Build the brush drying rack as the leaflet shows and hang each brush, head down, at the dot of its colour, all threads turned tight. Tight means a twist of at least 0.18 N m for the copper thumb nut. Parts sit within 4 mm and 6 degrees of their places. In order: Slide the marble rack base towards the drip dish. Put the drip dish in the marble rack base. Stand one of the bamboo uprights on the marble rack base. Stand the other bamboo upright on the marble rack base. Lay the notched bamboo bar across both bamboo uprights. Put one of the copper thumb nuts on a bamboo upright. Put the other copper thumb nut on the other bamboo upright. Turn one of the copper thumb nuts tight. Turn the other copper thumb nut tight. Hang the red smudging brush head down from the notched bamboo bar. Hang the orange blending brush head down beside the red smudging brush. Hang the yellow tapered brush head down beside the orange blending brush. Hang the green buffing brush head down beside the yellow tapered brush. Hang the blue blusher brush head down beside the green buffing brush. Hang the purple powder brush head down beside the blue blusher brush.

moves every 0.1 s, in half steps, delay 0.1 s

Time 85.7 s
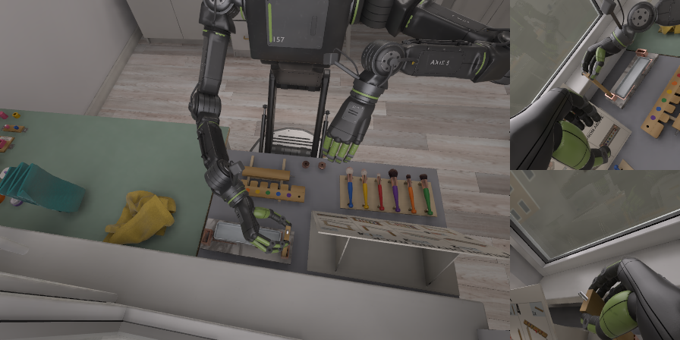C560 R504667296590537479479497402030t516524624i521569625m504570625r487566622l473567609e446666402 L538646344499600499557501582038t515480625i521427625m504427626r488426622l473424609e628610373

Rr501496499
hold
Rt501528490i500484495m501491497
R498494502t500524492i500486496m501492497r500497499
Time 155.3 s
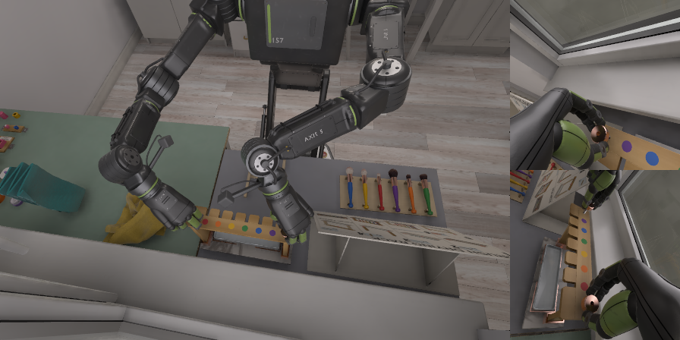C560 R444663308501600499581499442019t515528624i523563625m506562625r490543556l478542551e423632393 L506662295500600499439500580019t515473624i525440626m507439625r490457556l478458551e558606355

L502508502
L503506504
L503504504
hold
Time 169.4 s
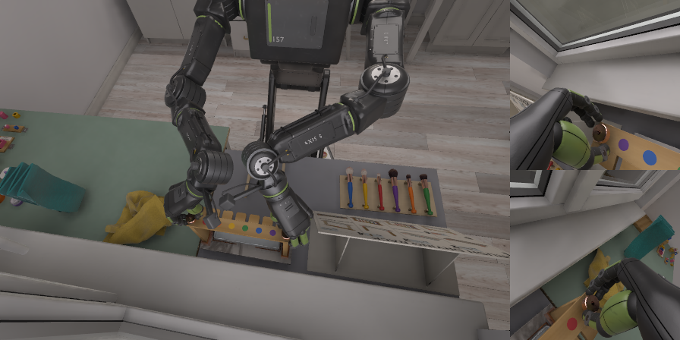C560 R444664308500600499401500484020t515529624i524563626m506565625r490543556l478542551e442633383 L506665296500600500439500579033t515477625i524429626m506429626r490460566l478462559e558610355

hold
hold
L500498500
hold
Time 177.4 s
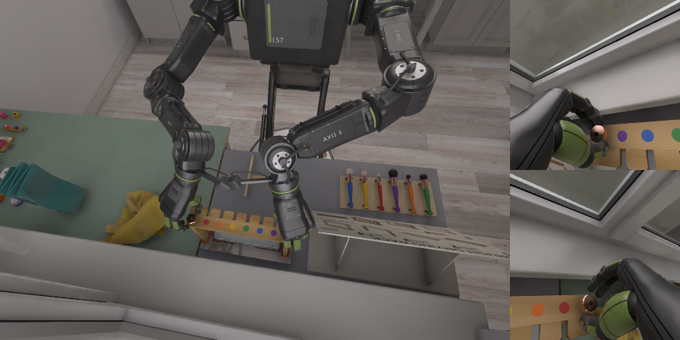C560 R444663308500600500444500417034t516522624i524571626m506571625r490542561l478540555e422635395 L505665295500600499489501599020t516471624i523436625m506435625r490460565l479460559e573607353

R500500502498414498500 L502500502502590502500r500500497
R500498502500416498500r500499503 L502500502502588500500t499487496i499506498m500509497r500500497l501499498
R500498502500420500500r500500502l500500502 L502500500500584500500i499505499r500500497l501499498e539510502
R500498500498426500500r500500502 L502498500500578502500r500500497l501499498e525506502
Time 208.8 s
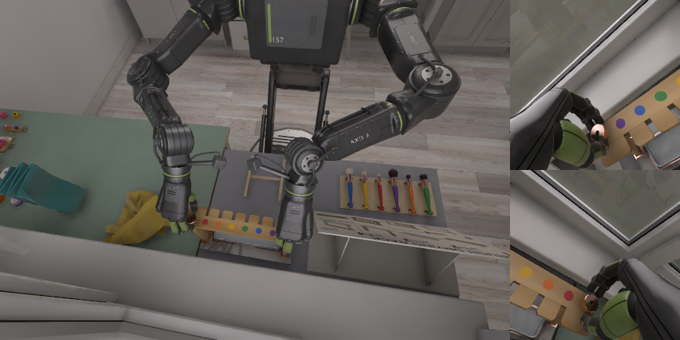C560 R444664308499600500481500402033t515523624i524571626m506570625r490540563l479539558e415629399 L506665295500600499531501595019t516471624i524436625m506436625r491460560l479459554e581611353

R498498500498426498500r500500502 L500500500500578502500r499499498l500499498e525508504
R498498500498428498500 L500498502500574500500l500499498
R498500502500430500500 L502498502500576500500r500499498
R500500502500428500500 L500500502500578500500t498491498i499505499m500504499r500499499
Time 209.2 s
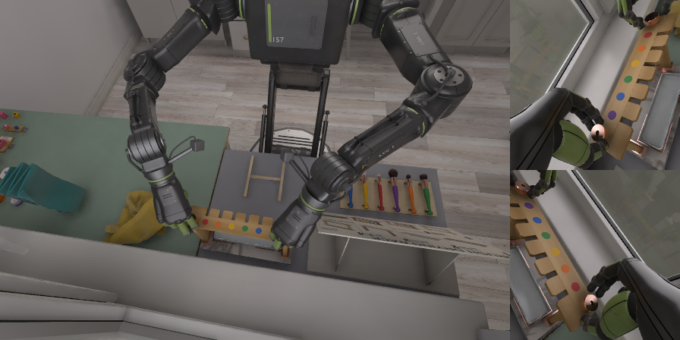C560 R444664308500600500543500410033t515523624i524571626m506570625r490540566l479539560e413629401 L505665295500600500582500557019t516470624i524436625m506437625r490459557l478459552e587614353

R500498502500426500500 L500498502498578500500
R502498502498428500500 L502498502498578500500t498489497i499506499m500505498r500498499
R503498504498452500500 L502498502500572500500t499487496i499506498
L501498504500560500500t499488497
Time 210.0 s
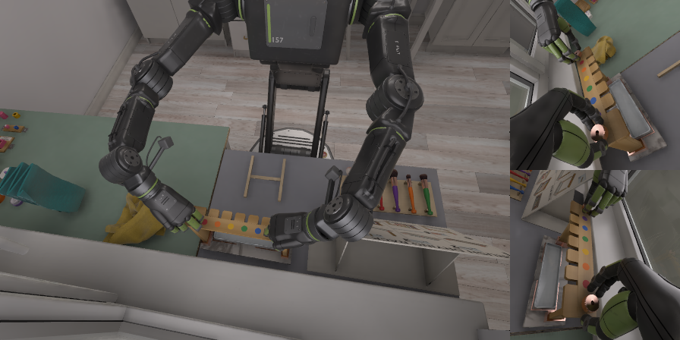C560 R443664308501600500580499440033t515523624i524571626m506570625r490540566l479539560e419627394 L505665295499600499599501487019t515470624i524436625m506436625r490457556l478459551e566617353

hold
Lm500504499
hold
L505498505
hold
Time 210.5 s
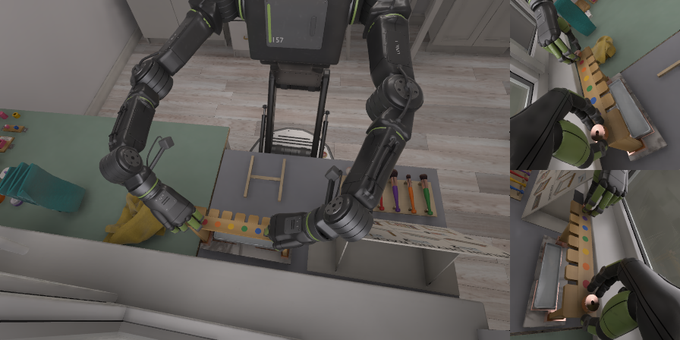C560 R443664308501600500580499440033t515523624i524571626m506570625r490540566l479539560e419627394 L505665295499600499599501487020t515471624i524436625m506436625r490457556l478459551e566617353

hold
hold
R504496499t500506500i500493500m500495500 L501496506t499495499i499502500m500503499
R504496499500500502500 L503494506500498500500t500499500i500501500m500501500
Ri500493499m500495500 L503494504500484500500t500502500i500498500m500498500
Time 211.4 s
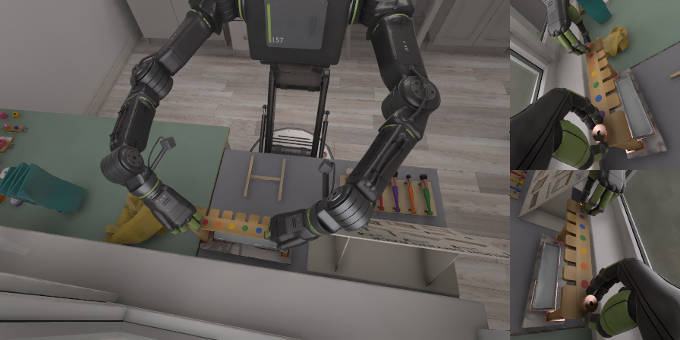C560 R444664308500600500576500435022t514527625i524564625m507564626r490540566l479539560e417628396 L506665295500600499599500514029t515475624i524431626m506431625r490457556l478459551e581617353

R502498502500562498500l501500497 L501498506500426502500i500499500r500500504e543474502
R502496502500568498500m500496499l501501497e477496522 L503496504500424500500t500501500r500501503l500502505
R502496502500572500500i499493498r500500497l501500497e487492510 L503498504500426500500r500502506l500501503e508482501
R502496502500576500500t503511497l500500498 L500498502500424502500t500501500e492514499
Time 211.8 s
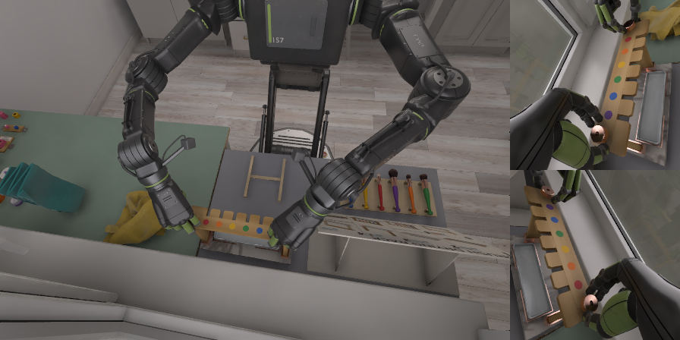C560 R444664308499600500538500407020t514529624i524564626m506563625r490540563l479540556e412628401 L506665295500600499577500563032t515476624i524430626m506429625r490458560l478460555e588612353

R504498501500582498500t503510498r500500497l500500498 L500500500500418502500r500501505l500500502
R504498501500588500500t503512497i499493498r500500497l500500498 L502498500498412500500
R504496501500590500500t503513496i499492497m500496498l500501498 L500496502498412500500
R502496502500590500500t503515496i498491497m500495498r499501497l500501498 L500496502500412500500r500500501l501500502
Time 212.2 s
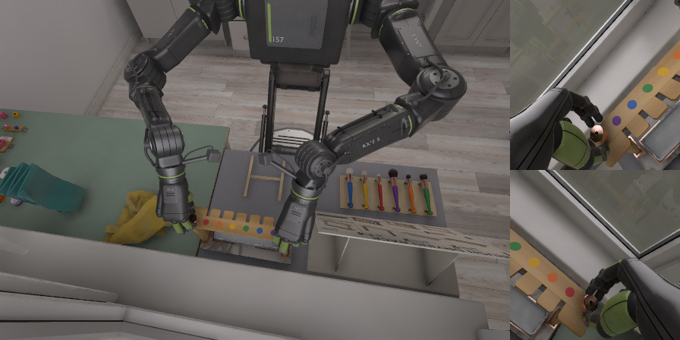C560 R444664308500600500485500401020t514529624i524564626m506563625r491540560l479539554e414628400 L506665295500600499534501594032t515477624i524430626m506429625r490460565l478461557e584613353

R500498500500590500500e553496451 L502496502500410500500
R502498500500590500500l500501499 L502496502500412500500
R502496502500590500500t504514496r500501499l500501499 L502498502500412500500l500500501e404498511
R503496504502586500500 L503498504500424500500
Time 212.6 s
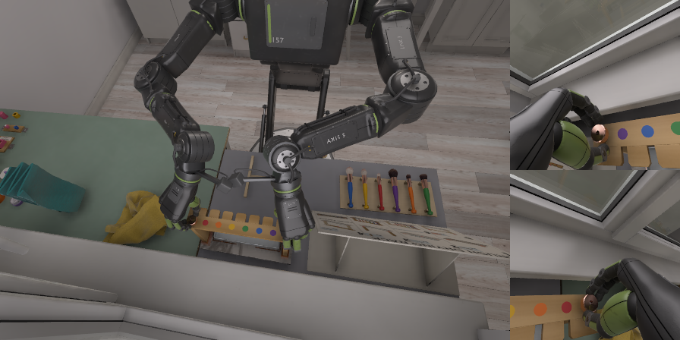C560 R444664307500600499421499439019t514529624i524564626m506563625r490541557l478541552e428628389 L505665295499600499462500593032t515477624i524430626m506429625r490460566l479461559e564613353

R501496504502574502500 L503496504500458498500e447496512
R503496506502554502500r500502499 L503498504
R505496505500528500500t503510497i499493498m500498499 L504498501500500500500
hold
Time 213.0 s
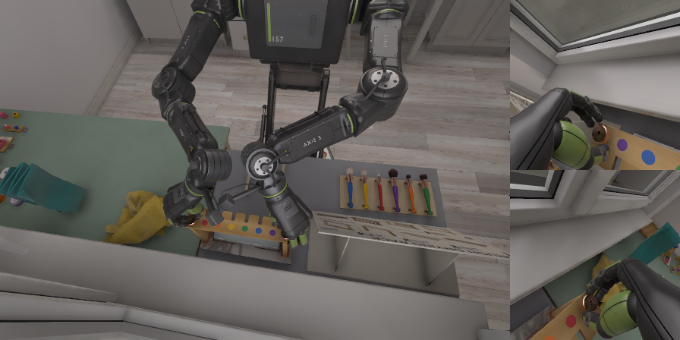C560 R444664307500600499402500480019t514529624i524564626m506563625r490542556l478541551e438626383 L505665295500600499439501579032t515477624i524430626m506429625r490460566l479461560e558612355

R501498504
Rt503510498
hold
hold
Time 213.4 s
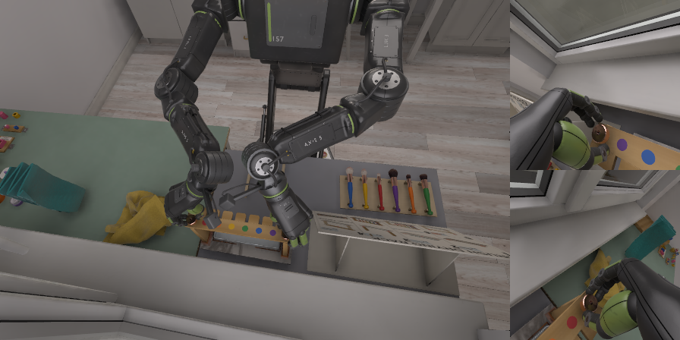C560 R444664308500600499401500483020t515529624i524564626m506563624r490543556l478541551e438626383 L506665295500600499439500579032t515477624i524430626m506429625r490460566l479461560e558612355

L502498500
hold
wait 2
R502496502t502506499i499496499m500499500 L501498504t500495500i499506500m500505500
R502494502500498500500t500501500i500499500m500499500
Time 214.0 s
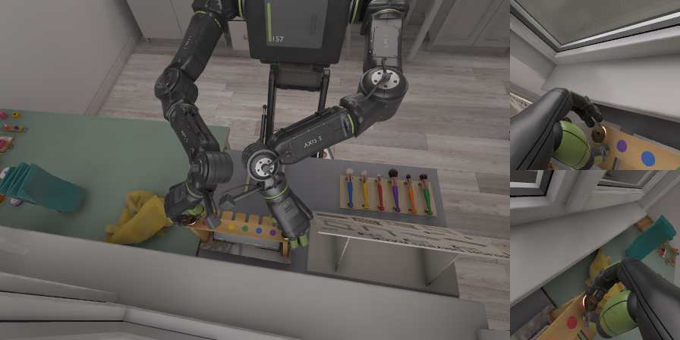C560 R444664308500600499401500483020t515529624i524564626m506563624r490543556l478541551e439626383 L505665295500600499439500579032t515477624i524430626m506429625r490460566l479461560e558612355

R502494502500484500500t500498500i500502500m500502500 Li500506500m500505500
R501494504500468500500t500496500i500504500m500504500 L502498502500502500500t500496500i500505500m500505500
R501498504500454500500t500495500i500507500m500507500r500499501l500499501 L503498504500516500500t500499500i500501500m500501500
R501498504500440500500r500499502l500499504 L503498504500532500500t501494499i499503499m500502499r500500499l500500499
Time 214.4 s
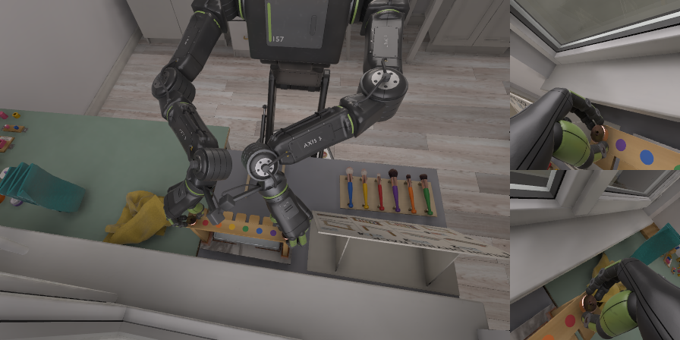C560 R444664308500600499404500471024t514526625i524566626m506565625r490543556l478541551e435627384 L505665295500600499440500580023t515473624i524436626m506435626r490460566l479461560e558612355

R503498504500426500500i500503500r500498506l500499503e439504536 L502498502500552500500t501488497i499505498m500504498r500500497l500500497e555494490
R502498502500418500500t501500500r500499504l501499506 L502498502500570500500t501486496i499507498m500506497l501500497
R503498504500416500500r500498507 L504498501502582500500t500487496r500500497
R503496504500414500500r500499505l501499504 L502498502502588502500t499487497i499508498m500507498r500500497l501499498
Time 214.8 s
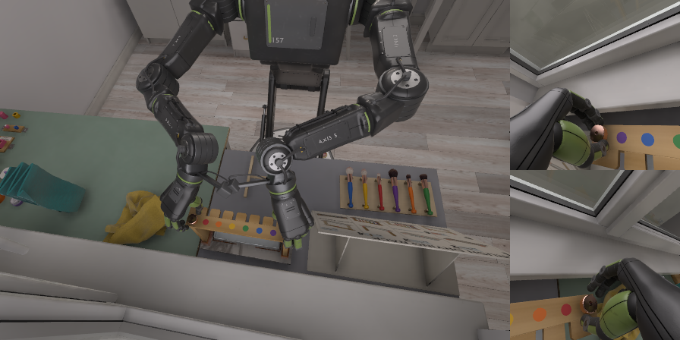C560 R444664308500600500438500422033t515523625i524571626m506570625r490541561l478540556e419629395 L505665295500600499480501598020t516471624i523437625m506435625r491460563l479461557e573612353

R500498502500414500500r500499503l500500502 L502498502500590502500l500500498e567504500
R500498500500416498500r500500502l500500501 L502498502500590502500r499500497l500500498
R498498502500420498500e479494521 L502498502500586502500t499486496r499500497l500500498
R498498502498424498500 L502500500500582502500e525508504
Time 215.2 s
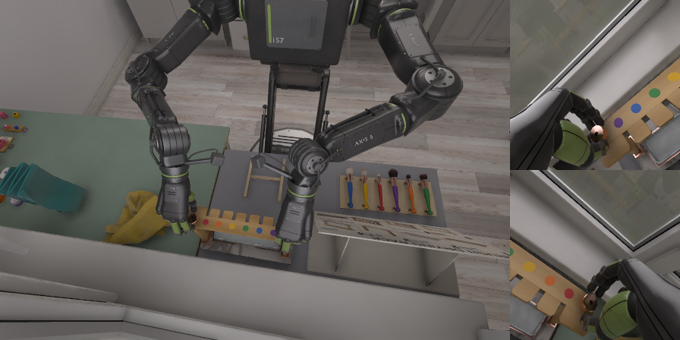C560 R444664308499600500497500400033t515523625i524571626m506570625r490540566l479539559e412628401 L505665295500600500545500589019t516471624i524438625m506436625r490460560l479460554e586613353

R498498500498426500500 L502500500500578502500i499506498r500499497l500499498
R500500500500428500500 L502498500500576502500
R502498502500428500500 L502498502500576500500t499488496l500499498
R500500502500426500500 L500498502498578500500t499487496r500499499
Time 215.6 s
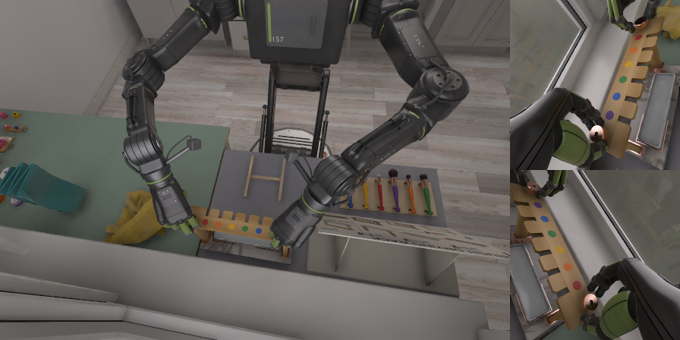C560 R444664308500600500550500414033t515523625i524571626m506570625r490540566l479539559e414628399 L505665295500600500587500550019t516471624i524438625m506436625r490459557l478459552e585617353

R500500502500430500500 L500498502498578500500m500507497r500498499l500499499
R503498504498456500500 L500498502498572500500t500486496
L501498504500560500500
R501498504500498502500 L501496506500536500500
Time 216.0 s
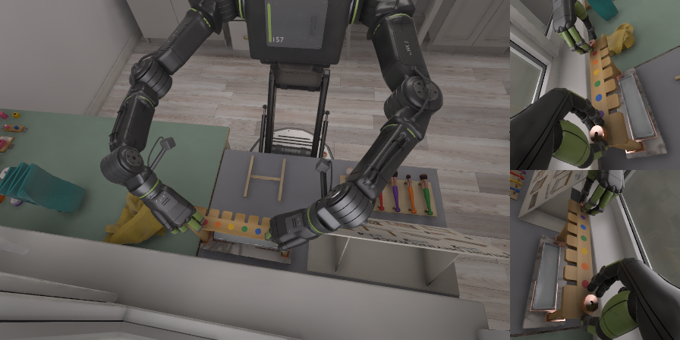C560 R444664308501600500580499440033t515523625i524571626m506571625r490540566l479539559e419627394 L505665295499600500600501503019t515471624i524438625m506436625r490458556l478458551e574619353

L503496506498514500500
hold
R505496503 L505498503
hold
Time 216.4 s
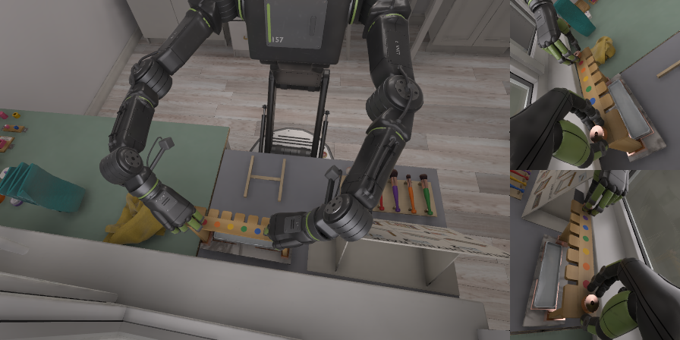C560 R444664308500600500580500441033t515523625i524571626m506570625r490540566l479539559e419626394 L505665295499600499599501487019t515471624i524438625m506436625r490457556l478458551e567618353

hold
R500498502t500506500i499493500m500495501 L503496504t500490497i499504499m500505498
R500496500m500490501 L503494504500498500500t500496499i500502499m500502499
R502496500i500493500m500495500 L503494504500484500500t500501500i500499500m500499500
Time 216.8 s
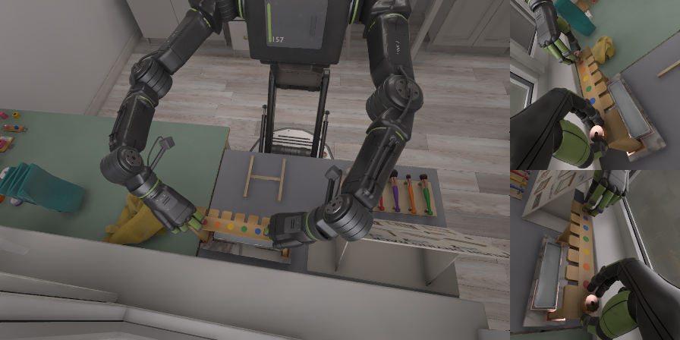C560 R443664308500600500580500440027t515526625i524568626m506568626r490540566l479539559e419626394 L505665295499600499599501487020t515471624i524438625m506436625r490457556l478458551e567618353

R504496501500502498500t500505500i500495500m500495500 L505496503500468500500t500503500i500497500m500497500
R505496503500516498500t500505499i500497499m500498499 L505496505500452500500t500505500i500495500m500495500e566502498
R503496504498532500500t501510497i499495498m500496498r500500497l500500498 L505496505500440500500t500506500i500492500m500494500r500500503l500502504
R503496504500548500500t501511497i499495498m500495498l501500497 L503498506500432502500t500503500i500494500m500496500r500501504l500501503
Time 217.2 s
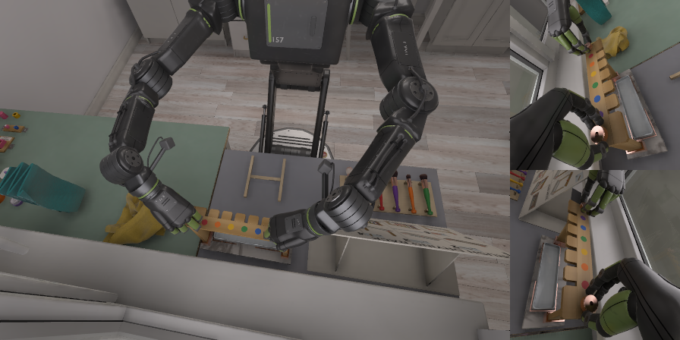C560 R444664308501600500577499437021t515528625i524564626m506564626r490540566l479539559e418627395 L505665295500600499600500509026t515474624i524435625m506432625r490457556l478458551e577618353

R502496502500560500500t502512497i499493498m500494498r500500497 L501498506500426502500i500497500m500499500r500502507l501502506
R502496502500570500500r500500497l501501498 L501498504500424500500r500501504l501500503
R505496503500576498500r500500497l501500498e482494517 L500498502500422500500r500499503l500500503
R504496501500580498500r500500497l500500498 L500498502500420502500r500500502l500500502e492504499
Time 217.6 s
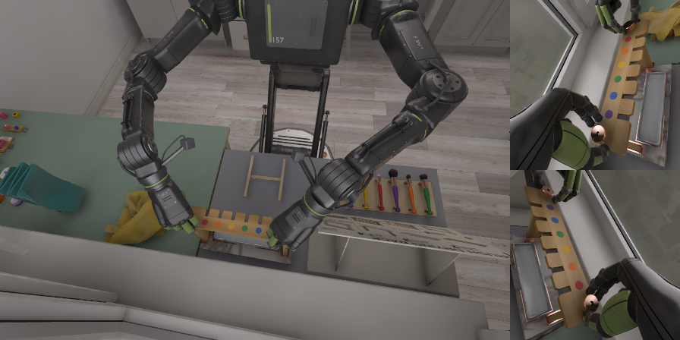C560 R444664308500600500537500407020t514529624i524563626m507563626r490540562l479540556e412628402 L505665295500600499577500564033t515477624i524429625m506429625r490459563l479460557e587613353

R502496502500584500500t502513496m499493497r500500497l500500498 L502498502500416502500
R504496501500586500500t503514496i498492498l500500498 L502498502500412500500
R504496499500590500500t503516496m499492497r500501497l500501498 L500496500500412500500r500500502l501500501
R502496500500592500500l500501498 L500498502500412500500r500500502
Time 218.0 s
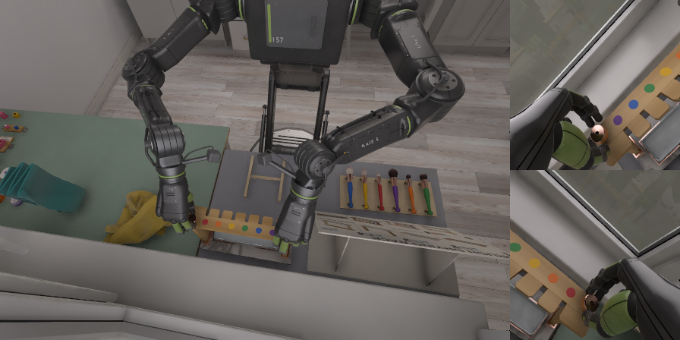C560 R444664308500600499475500403019t515529624i524563626m506563625r491540559l479540553e415628398 L505665295499600500525501597033t515477624i524429625m506429625r490459564l478460558e580614353

R500496502500590500500 L502498502500412500500r500501501
R502498502502590500500i499491497r499501499l500501499e563492450 L502498502500410500500l500501501
R502498502502590500500 L503500504500410498500e401498513
R500496502500586500500 L503500504500428498500
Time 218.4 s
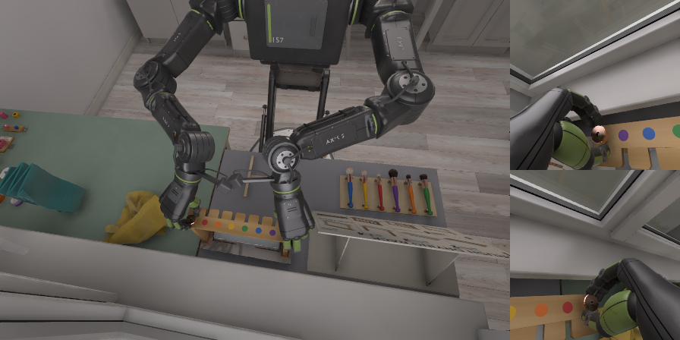C560 R444664307501600499425500433019t515529625i524564626m506563625r490541557l479541552e424627391 L505665295499600499468500595033t515477624i524429625m506429625r490460566l479461559e568614353

R501496504500572500500r500502499 L503498504500464500500
R503498506502552500500
R505496505502524502500 L505498503500498500500
R503496504500506502500
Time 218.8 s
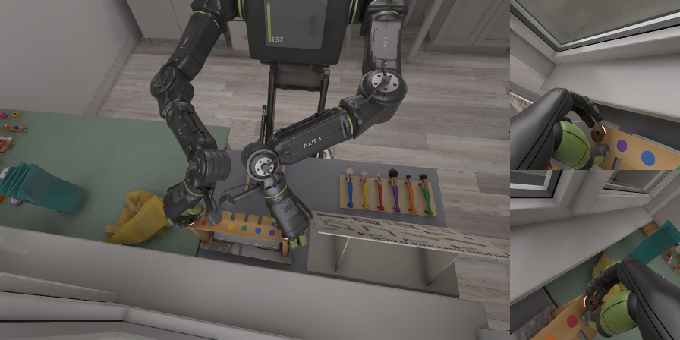C560 R444664308501600499402501482019t515529625i524563626m506563625r490543556l478542551e438626383 L505665295499600499439500579033t515477624i524429625m506429625r490460566l479461560e558614355

hold
hold
hold
R502496502t502512496i499493498m500494498 Lt500496500i500504500m500505500
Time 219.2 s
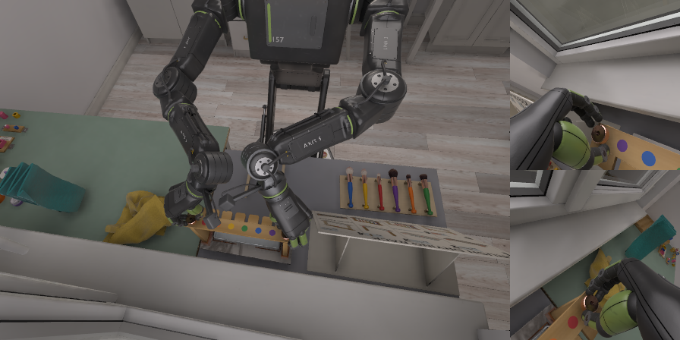C560 R444664308500600499401500483019t515529625i524563626m506563625r490543556l478542551e438626383 L505665295499600499439500579033t515477624i524429625m506429625r490460566l479461560e558614355

R502494502500498500500t501505499i499497499m500498499 L502498502502500500500t500490500i500510500
R502494502500484500500t500499500i500501500m500501500 Lt500493500i500505500m500505500
R501494504500468500500t500497500i500503500m500503500 L502498502500504500500i500505500m500505500
R501496504500452500500t500496500i500505500m500505500 L502498502500516500500t500501500i500501500m500503500
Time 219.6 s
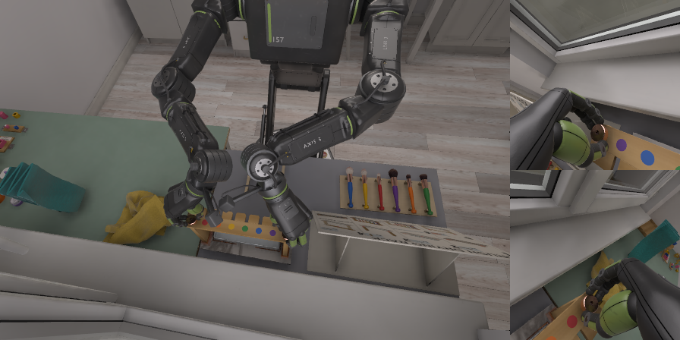C560 R444664308500600499404500471023t515527625i524565626m506564626r490543556l478542551e435626384 L505665295499600500439500580022t515472625i524435626m506434626r490460566l479461560e557614355

R501498504500440500500t500494500i500507500m500508500r500499502l500499503 L502498502500532500500t501495499i499504499m500502499l500500499e533492493
R503500504500428500500t500496500i500505500m500506500r500498506e439502538 L502498502500554500500t501488497i499505498m500503498r500500497l501500497
R503500504500418500500t500498500m500503500r500499504l501497504 L502498502500570500500t500488497
R502496502500414500500r500497504l501499504 L502498502500582502500i499506499m500504499r500500497l501499497
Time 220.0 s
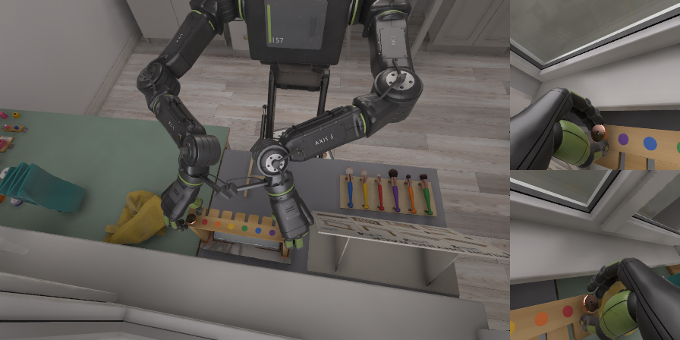C560 R444664308500600500432500427034t515522625i524571626m506571626r490541560l478540554e422627392 L505665295500600500473500596020t516471624i524436625m506435625r490460564l479461558e569613353

R503498504500414498500t500501500r500498504l500499504 L502498502500588502500t500489497r500500497l501500497
R500496502498414498500 L502498502500590502500t500488496i499508498m500505498
R500498502498416498500l500500502 L502498502500590502500t500486496m500506498r500500497l500500498e553506502
R498498502500420500500r500501502 L502500502500586502500r500500497l500500498
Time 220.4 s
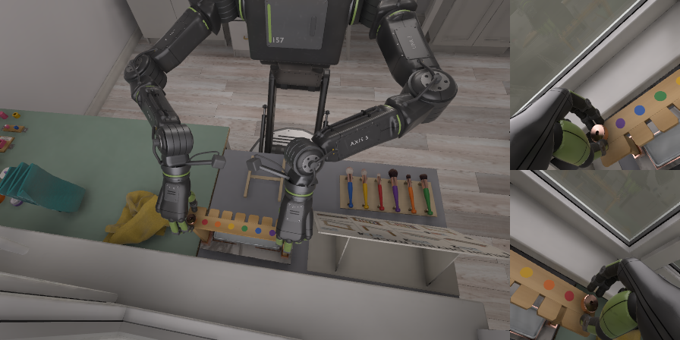C560 R444664308500600500482500402034t515523625i524571626m506571626r490539564l478539558e414628399 L505665295500600500530500595019t516470624i524436626m506436625r491460561l480461555e581614353

R498496500500424500500l501500501 L502498502500580502500l500500498e523506503
R500498500498426500500 L502498502500578500500r499499498l500499498
R500498502498428500500 L502498500500578500500
R500500502500428500500 L500498502500576500500
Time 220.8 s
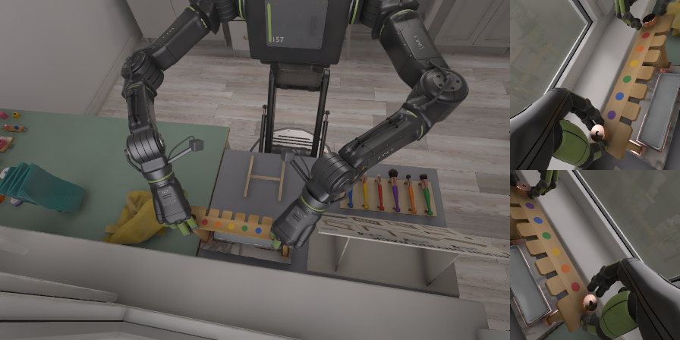C560 R443664308500600499538499408033t515523625i524571626m506571626r490540566l479539559e411627402 L505665295500600500579500561019t515471624i524437625m506436625r490460558l479460552e587615354

R500500502500426500500 L500498502500578500500r500499499l500499499
R503500504498430500500 L500498502500578500500
R503498504498456500500 L501498504498572502500
L501498504498560500500r500499499l500499499
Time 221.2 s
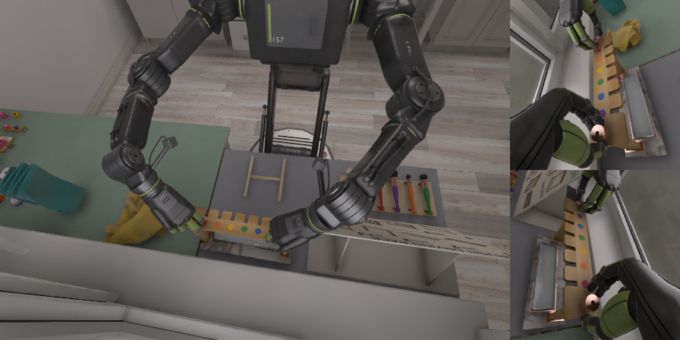C560 R444664308501600499580499440033t515523625i524571626m506571626r490540566l479539559e419626395 L505665295499600500600501503019t515471624i524437625m506436625r490459557l478459551e574620353

R501496504500498502500 L503496506498536500500
hold
Lr500498499
R504498501500500500500
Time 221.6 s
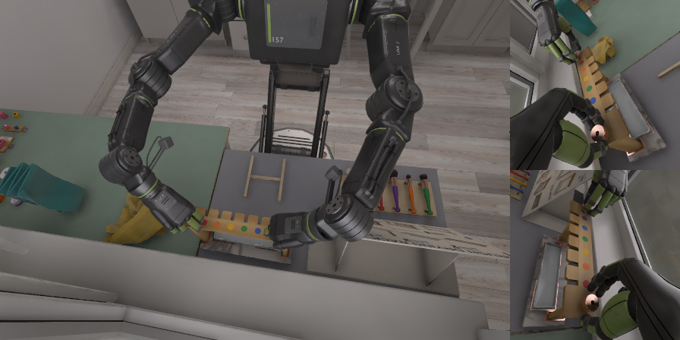C560 R443664308501600499580499441033t515523625i524571626m506571626r490540566l479539559e419626394 L505665295499600500599501488019t515471624i524437625m506436625r490458556l478458551e567618353

hold
hold
hold
L501496506
L501496508
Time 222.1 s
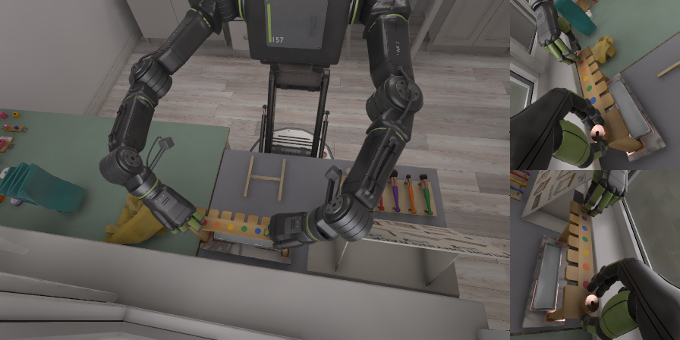C560 R444664308501600499580499441033t515523625i524571626m506571626r490540566l479539559e419626394 L505665295499600500599501488019t515471624i524437625m506436625r490457555l478458551e567618353

hold
hold
hold
Rt500506500i499494500m501495500 Lt500492498i499504499m500503499
R502500502 L503494504500498500500t500499500i500501500m500501500
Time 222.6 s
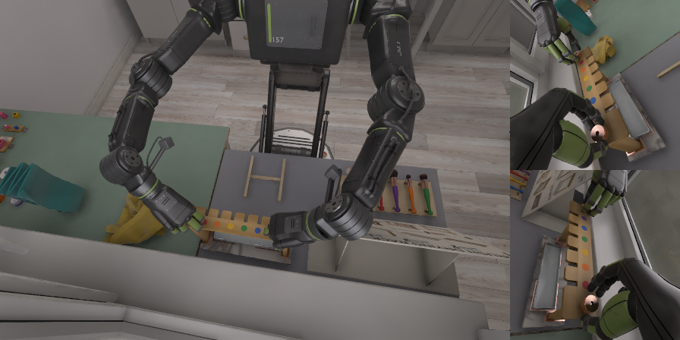C560 R444664308501600499580499441033t515523625i524571626m506571626r490540566l479539559e419626394 L505665295499600500599501488019t515471624i524437625m506436625r490457555l478458551e567618353

R502500502500500502500t500506500i500494500m500494500 L503494504500486500500t500502500i500498500m500498500
Rt500505500i500494500m500494500 L503494504500470500500t500504500i500496500m500496500
Rt500500499i500494500m500494500 L505498505500452500500t500505500i500492500m500493500r500501502l500501501e566500498
R502496502500502500500t500505499i499497499m500497499 L505500505500440500500t500505500i500494500m500495500r500502504l500501504
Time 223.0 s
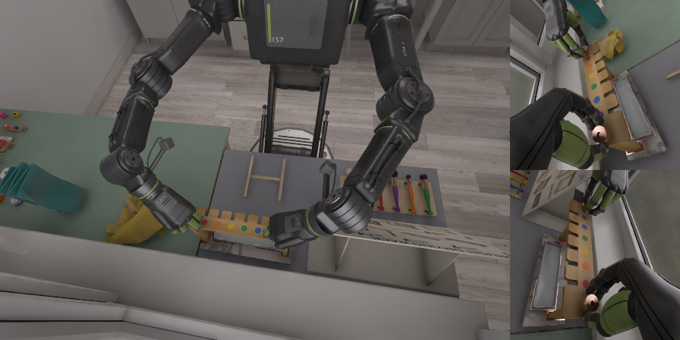C560 R444665308500600500580500441021t515527625i524564626m506564626r490540566l479539559e419626394 L505665295500600500600500509028t515475625i524432626m506432625r490457556l478458551e577619353

R502498502500514500500t501517495i499493497m499494497r500500498l500500498 L505500505500432500500t500502500r500504505l501502506
R501498504500526500500t503529490i498489496m499491495r500500497 L501498504500426500500r500502506l500501504
R501496504500542500500t503530488i498487495m499488494l501500497 L501498504500422502500l500500502
R501496504500556500500i498485495m500486494r500500497e470498527 L501498504500422502500l500500502e507490503
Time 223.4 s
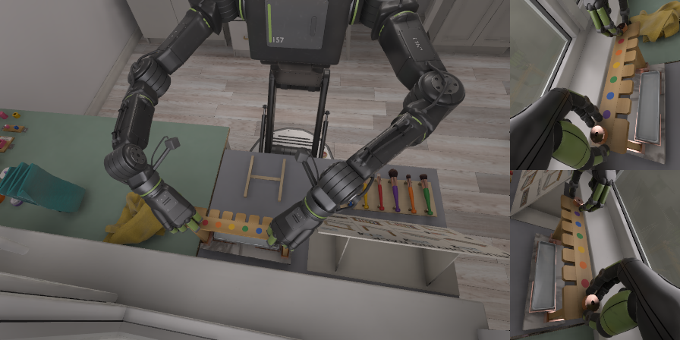C560 R444665308500600500567500426018t514531624i524563625m506564625r490540563l479539557e416627397 L505665295500600500581500559034t515478625i524429626m506429625r490460562l478460556e588615354

R503494504498564498500t504527490r500500497l501501497 L500498502500422500500r500500502
R502494502498570498500 L500498500500416500500r500500502
R504496501500570498500r500500497l500500498 L500496500500414500500r500500502l500500502
R504496501500572500500t505528489l500500498 L502498502500412500500r500500502
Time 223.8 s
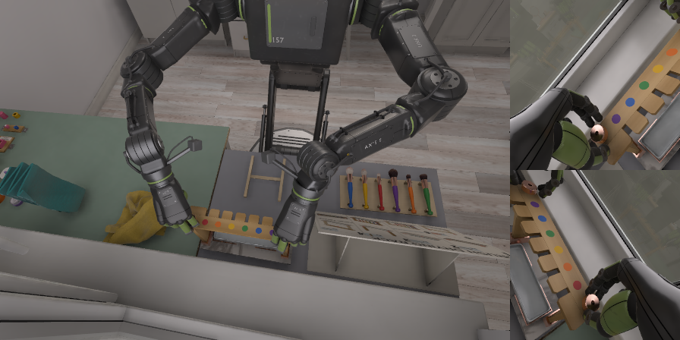C560 R444665308500600499523499403018t514530624i525562625m507564625r491540560l479540554e411627402 L505665296500600500533500594033t515478625i524429626m506429625r490460565l478460558e583613353

R502496502500568500500r500501497l500500498 L502496502500412500500l501500501
R502496502500564500500 L502498502500410500500l501501501
R502496502500550500500 L502498502500412500500
Rt506528489r499501499l500501499 L502498502500412498500e403498513
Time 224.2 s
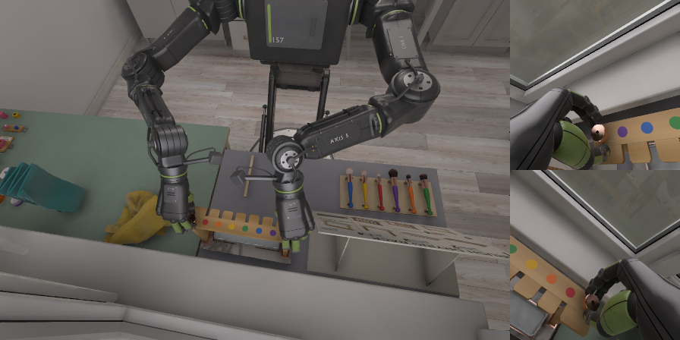C560 R444665308500600499482499402018t514531624i525563625m507564625r491541557l479540552e412627401 L505665295499600500476500597033t515478625i524429626m506429625r490460566l479461560e573613353

R500496502500506500500 L501498504500428498500
R500496502 L501498504500464500500e453492509
Rt506528489r500501499l500501499
hold
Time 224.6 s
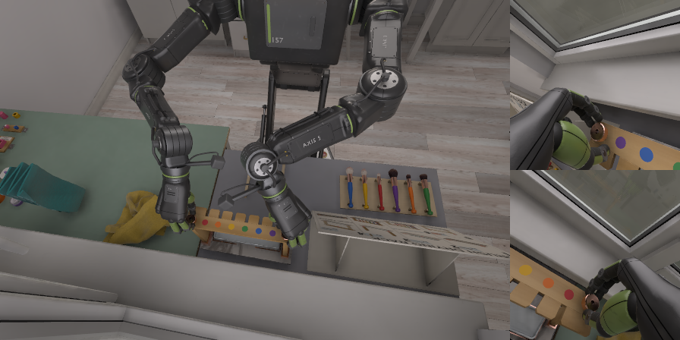C560 R443665308500600499475499403018t515530624i525563625m507564625r490541557l479541552e413627399 L505665295499600500439500579033t515478625i524429626m506429625r490460566l479461560e558612355

hold
hold
hold
L500498502
